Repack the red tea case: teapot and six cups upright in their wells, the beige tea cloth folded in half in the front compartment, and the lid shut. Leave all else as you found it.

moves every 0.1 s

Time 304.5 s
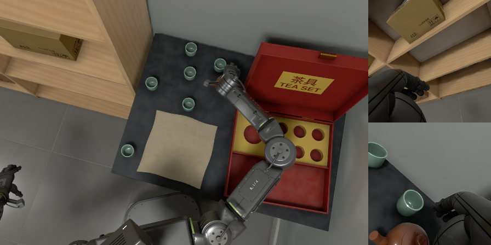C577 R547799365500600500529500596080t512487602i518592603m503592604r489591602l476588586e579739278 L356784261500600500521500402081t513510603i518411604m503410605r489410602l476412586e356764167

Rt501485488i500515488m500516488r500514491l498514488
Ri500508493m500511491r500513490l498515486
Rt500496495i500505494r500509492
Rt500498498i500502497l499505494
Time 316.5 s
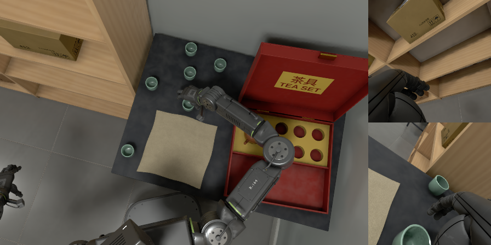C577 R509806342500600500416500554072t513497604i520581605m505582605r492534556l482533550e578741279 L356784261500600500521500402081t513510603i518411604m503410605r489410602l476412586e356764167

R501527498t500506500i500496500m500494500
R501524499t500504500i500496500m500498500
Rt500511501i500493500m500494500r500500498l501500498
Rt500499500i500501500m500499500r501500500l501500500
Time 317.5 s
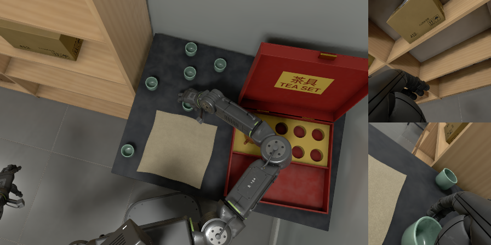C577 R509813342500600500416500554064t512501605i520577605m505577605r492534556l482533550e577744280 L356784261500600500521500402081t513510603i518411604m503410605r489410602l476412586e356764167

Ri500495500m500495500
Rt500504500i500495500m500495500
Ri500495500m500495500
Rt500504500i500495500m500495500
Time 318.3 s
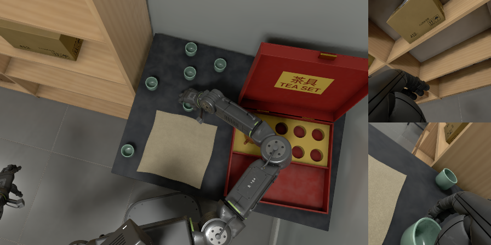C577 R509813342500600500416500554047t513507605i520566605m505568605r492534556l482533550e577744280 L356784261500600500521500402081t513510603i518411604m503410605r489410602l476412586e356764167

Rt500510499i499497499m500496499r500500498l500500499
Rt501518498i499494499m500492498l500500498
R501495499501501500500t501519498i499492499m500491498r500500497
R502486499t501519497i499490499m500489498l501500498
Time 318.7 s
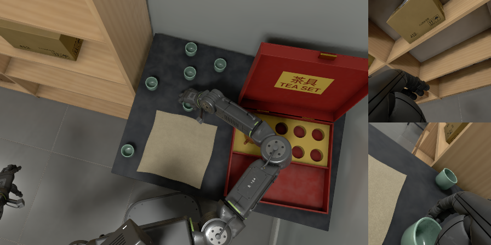C577 R509813342500600500416500554044t513509605i520566605m505567605r492534554l482533549e577744280 L356784261500600500521500402081t513510603i518411604m503410605r489410602l476412586e356764167

R510475496501504500500i499489499r500500498l501500498
R522466492500508500500r500500498
R537461487500513500500r500500498l500500498
R549462482500518500500
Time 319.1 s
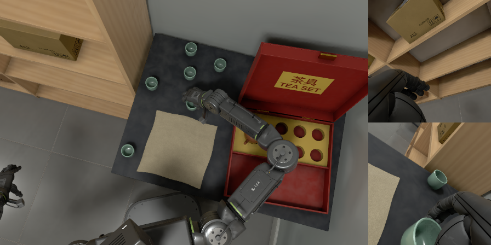C577 R512806341500600500419500558044t513509604i520565605m505566605r492534551l483533547e583741275 L356784261500600500521500402081t513510603i518411604m503410605r489410602l476412586e356764167

R558465478500521500500t501520497i499491498r500500498l500500498
R564470476500523500500
R567475476499524500500
R568480477499525500500r500501498l500501498
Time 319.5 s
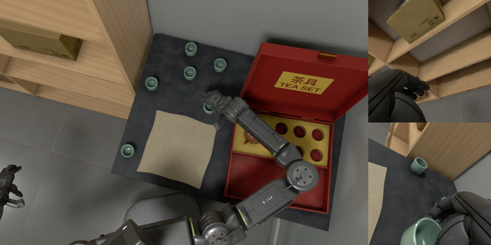C577 R530796334500600501433499574044t513509604i520565605m505566605r492533549l482533545e595743259 L356783261500600500521500402081t513510603i518411604m503410605r489410602l476412586e356764167

R568484478499525500500
R567488479500526500500
R566491480500526499500
R565494481500526499500r499501499l500501500
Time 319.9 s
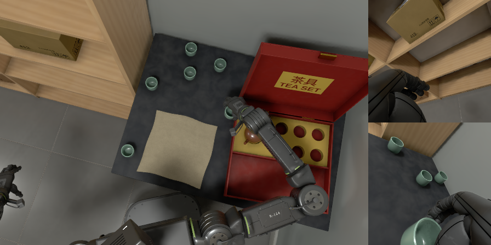C577 R552791327499600501458499591044t513509604i520565605m505566605r492534548l482534543e602751242 L356783261500600500521500402081t513510603i518411604m503410605r489410602l476412586e356764168

R565496482499526499500
R565498483499526500500e505524463
R565500483500526500500
R565502484500526499500
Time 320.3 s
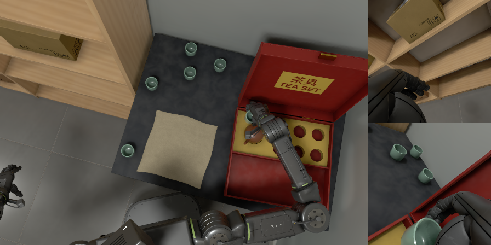C577 R572790322499600500484499599044t513509604i520565605m505566605r491535547l482535543e604758230 L356784261500600500521500402081t513510603i518411604m503410605r489410602l476412586e356764168

R565504484500526499500
R566506485499526499500e499515476
R567508485499526499500
R568509486500526499500
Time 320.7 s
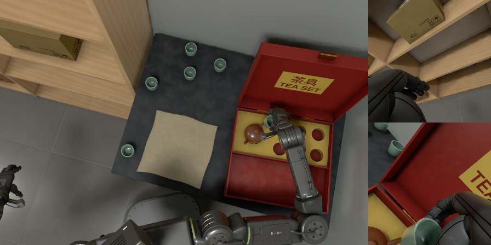C577 R591791317500600500511500599044t513509604i520565605m505566605r491535547l482535543e604763222 L356783261500600500521500402081t513510603i518411604m503410605r489410602l476412586e356764168

R570511487500526499500
R571512487500526499500e498508488
R573514487500525499500
R573516488500524499500
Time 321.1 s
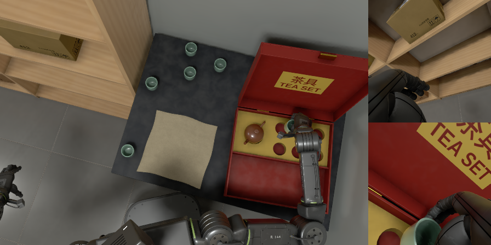C577 R613795313500600500537500593044t513509604i520565605m505566605r491535547l482535543e603766218 L356783261500600500521500402081t513510603i518411604m503410605r489410602l476412586e356763168

R573518488500523499500
R572519489500522499500
R565518491500519499500e501498508
R553516493500515499500e501499510
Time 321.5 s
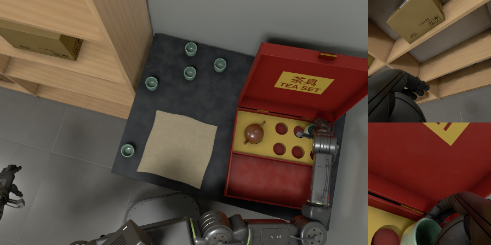C577 R634801310500600500557500582044t513509604i520565605m505566605r491535547l482535543e603765218 L356783261500600500521500402081t513510603i518411604m503410605r489410602l476412586e356763168

R537512495500510499500
R522507497
hold
hold
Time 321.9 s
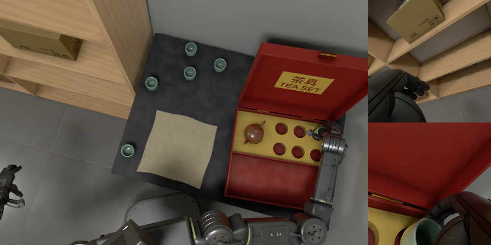C577 R643804309500600500564500577044t513509604i520565605m505566605r491535547l482535543e603765220 L356783261500600500521500402081t513510603i518411604m503410605r489410602l476412586e356764168

hold
Rt500520497i500491499r500501500
hold
hold
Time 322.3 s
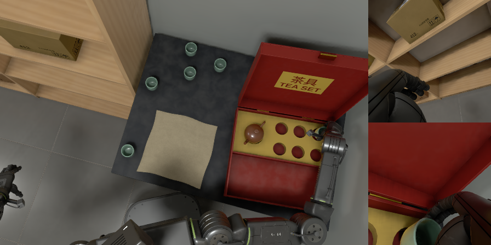C577 R644804309500600500564500577044t512509604i521565605m505566605r491536547l482535543e603765220 L356783261500600500521500402081t513510603i518411604m503410605r489410602l476412586e356764168

R499499499
hold
R499499500
R499499500
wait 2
R500507500
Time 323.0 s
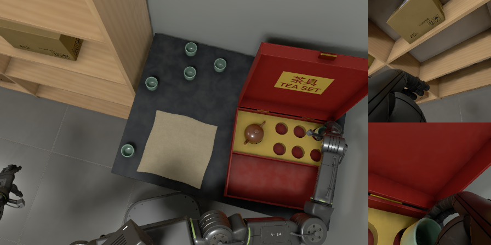C577 R644804309500600500564500577044t512509604i521565605m505566605r491536547l482535543e603765220 L356783261500600500521500402081t513510603i518411604m503410605r489410602l476412586e356764168

R501515501
R501522501
R501524501
R500518500
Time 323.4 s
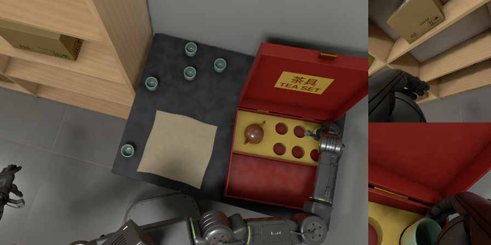C577 R644810310500600500564500577044t512509604i521565605m505566605r491536547l482535543e603765221 L356783261500600500521500402081t513510603i518411604m503410605r489410602l476412586e356764168

hold
Rt502520497
hold
hold
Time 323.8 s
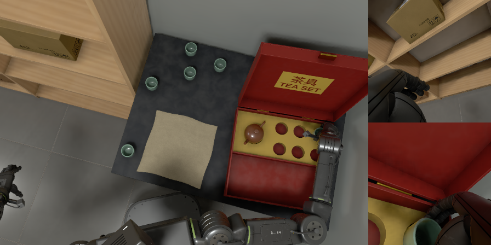C577 R644812310500600500564500577044t513509604i521565605m505566605r491536547l482535543e603765221 L356783261500600500521500402081t513510603i518411604m503410605r489410602l476412586e356764168

R500500499t501510499i499495499m500495499
Rt499500500i500499500m500499500
Rt499499500i500501500m500501500
Rt499499500i500502500m500502500
Rt500499500i500502500m500502500
Rt500498500i500503500m500503500
Rt500493500i500510500m500508500r500500501l500500501
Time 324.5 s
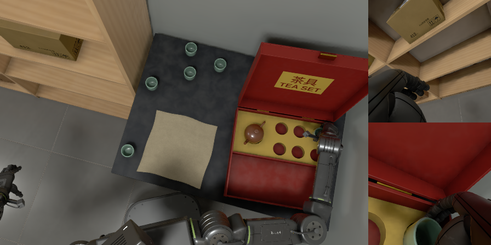C577 R644812310500600500564500577051t512506604i521568605m505570605r491536547l482535543e603765221 L356783261500600500521500402081t513510603i518411604m503410605r489410602l476412586e356764168

Rt500493500i500511500m500509500r500498505l501498503
Rt500495500i499508500m500507500r500499504l501498504
Rt500499500l500499502
Rr500500502l500500501
Rl500500501
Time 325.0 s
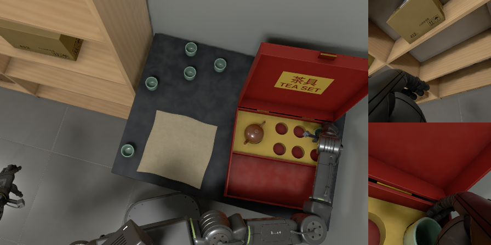C577 R644812310500600500564500577065t512500604i520578605m505578605r491534552l482533547e603765221 L356783261500600500521500402081t513510603i518411604m503410605r489410602l476412586e356764168

R500493499r500500502
R500483499r500500502l500500501
R493473498500498500500l500500501
R481466497500494500500r500500502l500500501e499504492
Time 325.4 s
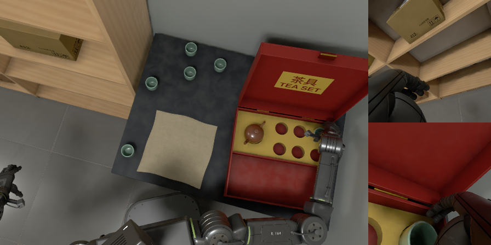C577 R643807309500600500564500577065t512500604i520578605m505578605r492534554l482533548e604765220 L356783261500600500521500402081t513510603i518411604m503410605r489410602l476412586e356764168

R465465495500489500500l500500501
R449467494500485500500l501500501
R438473494500482500500r500499501
R430478495499480500500l501500501
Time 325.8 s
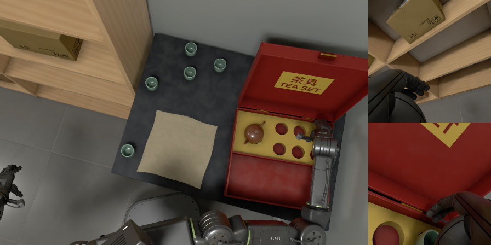C577 R628798308501600501552499586065t512500604i520578605m505578605r492534556l482533549e603766216 L356783261500600500521500402081t513510603i518411604m503410605r489410602l476412586e356763168

R426483497499478500500
R425487499499477501500
R424491503500476501500
R424494506500476501500
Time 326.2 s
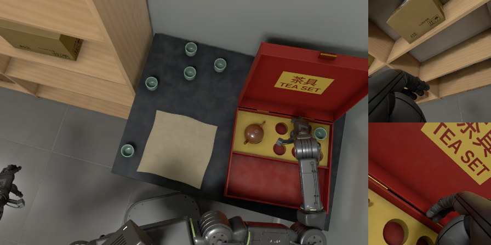C577 R606794309501600500530499595065t512500604i520578605m505578605r492533556l482533550e603766213 L356783261500600500521500402081t513510603i518411604m503410605r489410602l476412586e356763168

R424496510500476501500
R424498514499476501500
R425500518499475501500e503488531
R426502522499475501500
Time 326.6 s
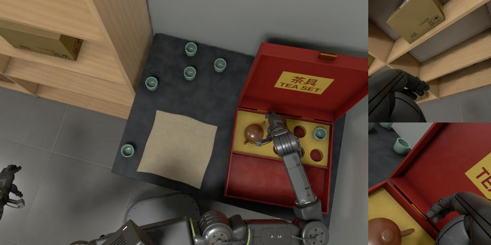C577 R583793313501600500505500600065t512500604i520578605m505578605r492533556l482533550e604762218 L356783261500600500521500402081t513510603i518411604m503410605r489410602l476412586e356763168

R428504526500476501500
R430505530500476501500
R432507533500477501500
R434507537500477501500
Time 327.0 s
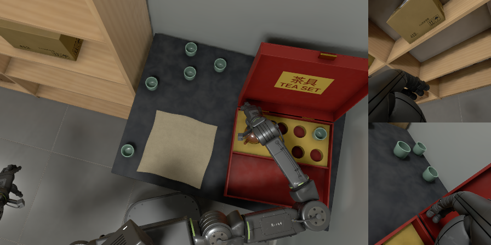C577 R563794323501600500481500598065t512500604i520578605m505578605r492533556l482533550e604756232 L356783261500600500521500402081t513510603i518411604m503410605r489410602l476412586e356763168

R435508540500478501500
R437508544500479501500
R439508546500480501500
R442509549501480501500e464476567
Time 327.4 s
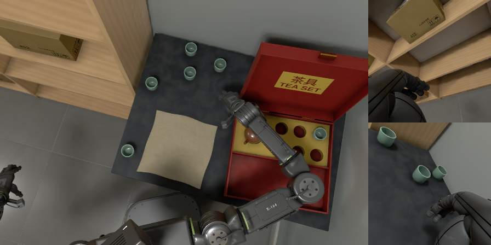C577 R544797336501600499459501591065t512500604i520578605m505578605r492533556l482533550e598747252 L356783261500600500521500402081t513510603i518411604m503410605r489410602l476412586e356763168

R444509551501481501500e458478565
R446509554501482501500e453483562
R449508556501484501500
R451509558501485500500
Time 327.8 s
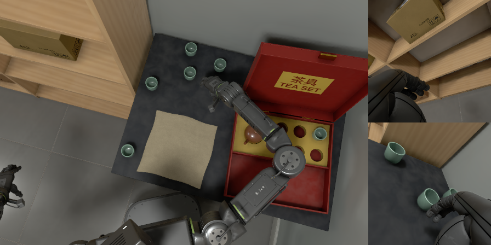C577 R528799353500600499443501582065t512500604i520578605m505578605r492533556l482533550e585742272 L356783261500600500521500402081t513510603i518411604m503410605r489410602l476412586e356764168

R453509559501486500500
R455509559501487500500
R460509554501489501500
R468509544501492501500
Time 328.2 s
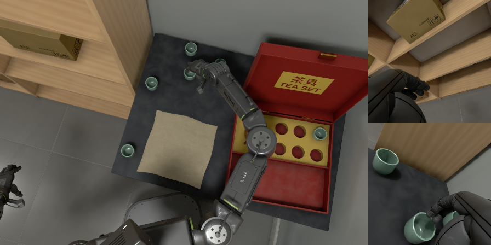C577 R515802371501600499432502574065t512500604i520578605m505578605r492533556l482533550e566745288 L356784261500600500521500402081t513510603i518411604m503410605r489410602l476412586e356764167

R478507531502494501500
R488504517
hold
R498500502
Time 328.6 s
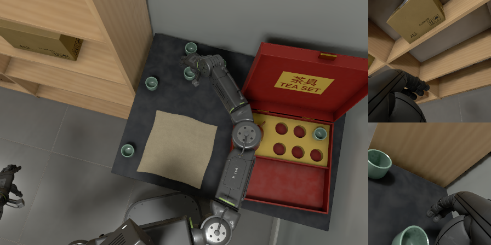C577 R511803377500600500429500571065t512500604i520578605m505578605r492533556l482533550e556749293 L356784261500600500521500402081t513510603i518411604m503410605r489410602l476412586e356764167

hold
hold
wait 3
R502500498
hold
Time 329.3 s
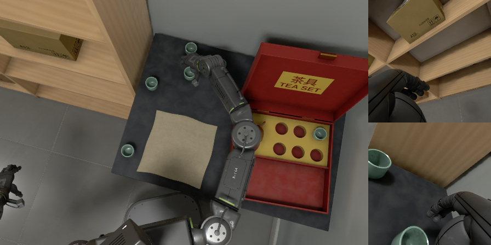C577 R511804377500600500429500571065t512500604i520578605m505578605r492533556l482533550e555750293 L356784261500600500521500402081t513510603i518411604m503410605r489410602l476412586e356764167

hold
hold
hold
R501509499
R500519500499500500500
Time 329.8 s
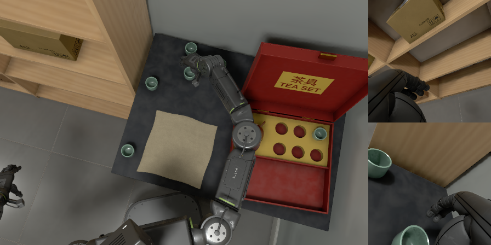C577 R511804377500600500429500571065t512500604i520578605m505578605r492533556l482533550e556750293 L356784261500600500521500402081t513510603i518411604m503410605r489410602l476412586e356764167

R500527500
R500528500
R500521499
Re496503501
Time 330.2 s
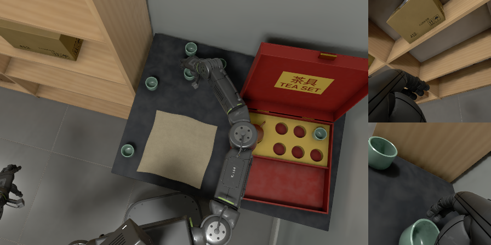C577 R511812377500600499429501571065t512500604i520578605m505578605r492533556l482533550e554755294 L356784261500600500521500402081t513510603i518411604m503410605r489410602l476412586e356764167

hold
hold
hold
hold
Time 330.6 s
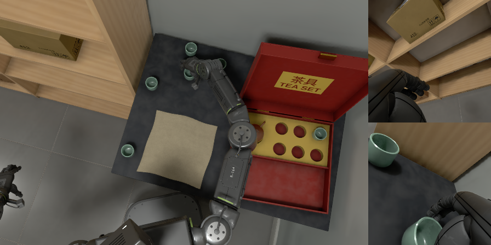C577 R511813377500600500429501571065t512500604i520578605m505578605r492533556l482533550e553754294 L356784261500600500521500402081t513510603i518411604m503410605r489410602l476412586e356764167

Rt500503500i500498500m500497500
Rt500505500i500496500m500495500
Rt500505500i500496500
Rt500505500i500496500m500495500
Rt500505500i500496500m500495500
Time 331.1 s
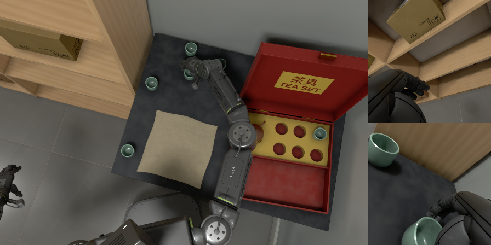C577 R511813377500600500429501571055t512505604i520574605m505573605r492533556l482533550e553754294 L356784261500600500521500402081t513510603i518411604m503410605r489410602l476412586e356764167

Rt500505500i500496500m500495500
Rt500504500i500495500m500495500
Rt500504500i500495500m500495500
Rt500499500i500495500m500500499
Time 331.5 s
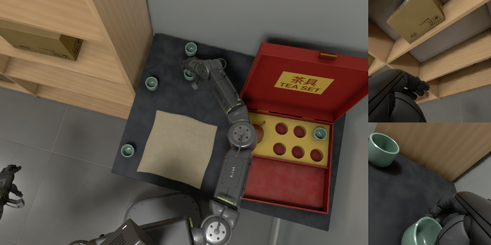C577 R511813377500600500429501571047t513509605i520568605m505568606r492533556l482533550e553754294 L356784261500600500521500402081t513510603i518411604m503410605r489410602l476412586e356764167

Ri500495500
Rt500501500i500499500m500498500
Rt501510500i500498500m500495500r500500499
Rt501518498i500495499m500492499r500500497l500500498
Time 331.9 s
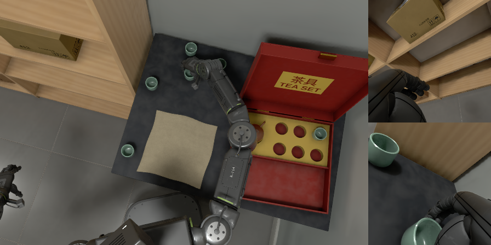C577 R511813377500600500429501571047t512507604i520566606m505568605r492533556l482533550e553754294 L356784261500600500521500402081t513510603i518411604m503410605r489410602l476412586e356764167

Rt501521497i499492499m500491498
R501498499t501519497m500490498
R502490498500501501500t501519497i499490499m500489498r500500498l501500498
R504479495500502501500r500500498
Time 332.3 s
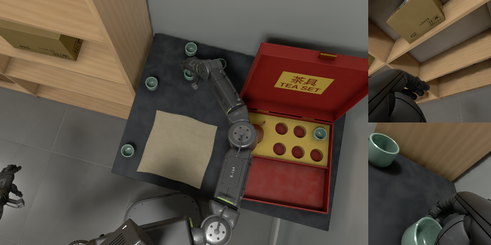C577 R511813377500600499430501571044t513510605i520566605m505568605r492533553l482533548e554754294 L356784261500600500521500402081t513510603i518411604m503410605r489410602l476412586e356764167

R510469484500504500500m500489497r500500498l501500498
R519463471500507500500
R528462458500509500500r500500498l500500498
R536464450500512500500
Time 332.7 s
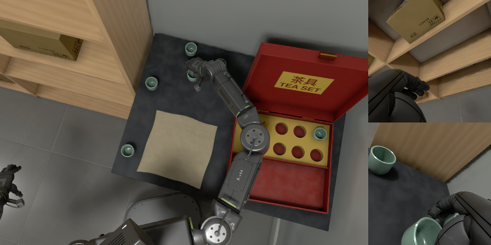C577 R515803371500600500434500575043t513510605i520566606m505567605r492533551l483533545e564746289 L356784261500600500521500402081t513510603i518411604m503410605r489410602l476412586e356764167

R542468445500513500500e561474454
R546472444500515501500r500501498l500501499e558482450
R549476444499516501500
R551479445499517501500
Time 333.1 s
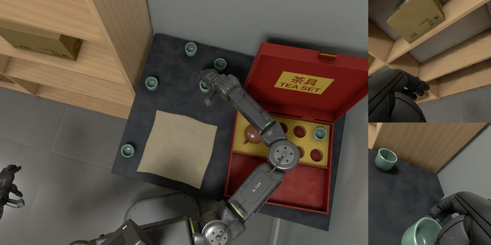C577 R528794354500600501446499584043t513510605i520566606m505567605r492534549l482534544e583739274 L356784261500600500521500402081t513510603i518411604m503410605r489410602l476412586e356764167

R553482447499517500500
R555485448499518500500r500501499l500501499
R557488450499520500500
R559491451499521500500
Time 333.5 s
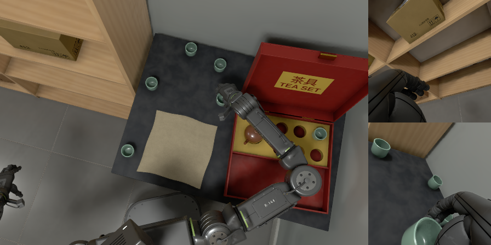C577 R542790340499600500460499592043t513510605i520565606m505567605r492534548l482535543e597744255 L356783261500600500521500402081t513510603i518411604m503410605r489410602l476412586e356764167

R561494452500522500500
R563496454500522499500r499501499
R564498455499523499500e513539439
R565500456499524499500e507537443
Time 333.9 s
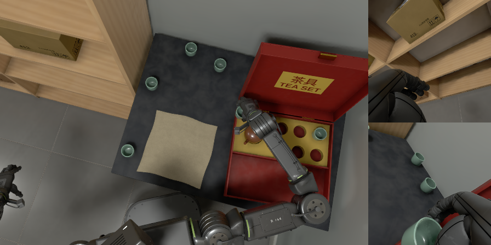C577 R560788326499600501481499598043t513510605i520565606m505567605r492535547l482535543e603754236 L356783261500600500521500402081t513510603i518411604m503410605r489410602l476412586e356763168

R565502458499524500500e503531445
R566505459499525500500e501517445
R568506461499525500500e500503444
R568508462499526499500e499492446
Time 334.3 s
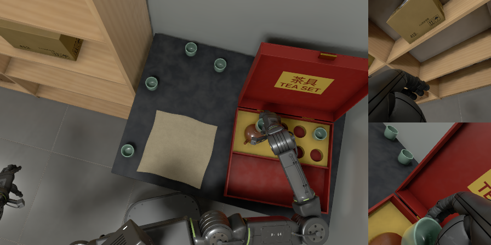C577 R580789314499600501507499600043t513510605i520565606m505567605r491535547l482535543e604762219 L356783261500600500521500402081t513510603i518411604m503410605r489410602l476412586e356764168

R569509464499526499500
R570511465499525499500
R570512467500525499500
R570515468500524499500
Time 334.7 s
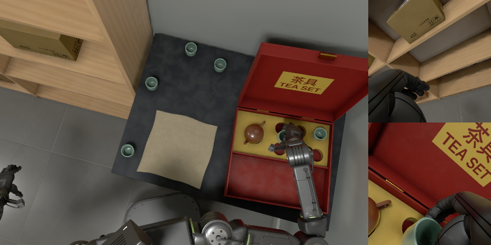C577 R603792302499600501536500593043t513510605i520565606m505567605r491535547l482535543e603760205 L356783261500600500521500402081t513510603i518411604m503410605r489410602l476412586e356764168

R570517470500524499500e493506476
R570518472500523499500e494507482
R569520475499522499500
R566522477499520499500
